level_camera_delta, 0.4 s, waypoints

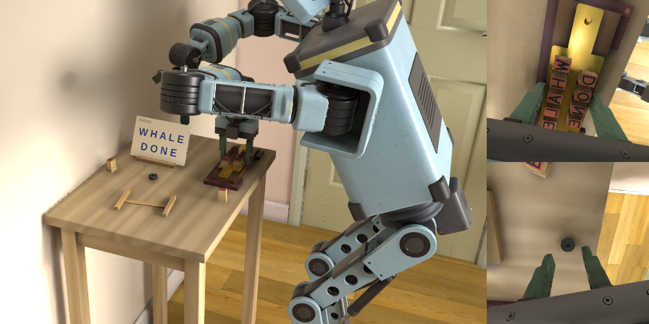R -135 804 1766, 0 100 1, 2 -1 100, 39. L 19 829 1609, 1 100 2, 95 0 -32, 62. Base. Camera 863, 2 46 89, 100 -5 0

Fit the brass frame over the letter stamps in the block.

L500503500500500500492 B500500500
